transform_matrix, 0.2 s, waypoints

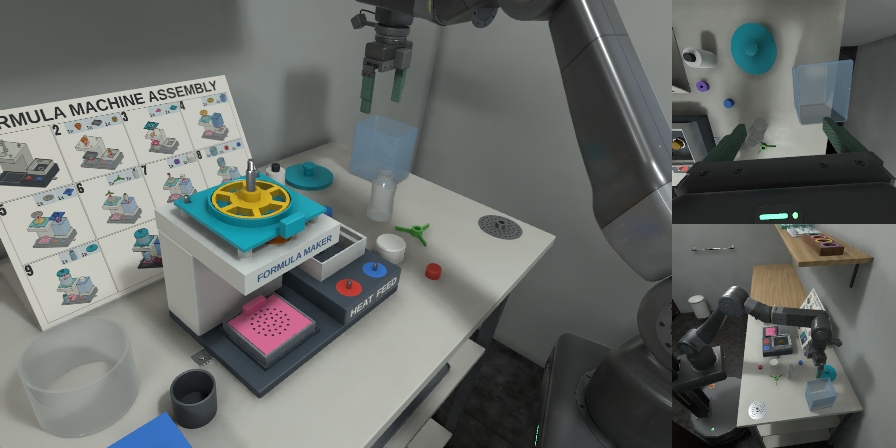R 622 -398 212, 0 0 -100, -18 -98 0, 110. Base. Camera 286 524 516, 34 -77 -54, -88 -46 9
matrix: 0.985 -0.175 -0.004 0.622 -0.175 -0.985 0.004 -0.398 -0.005 -0.004 -1.000 0.212; gripper: 0.110
base: 0.000 0.000 0.000

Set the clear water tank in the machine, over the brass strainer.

matrix: 0.971 -0.240 -0.005 0.627 -0.240 -0.971 -0.003 -0.447 -0.004 0.004 -1.000 0.198
base: 0.000 -0.001 0.000
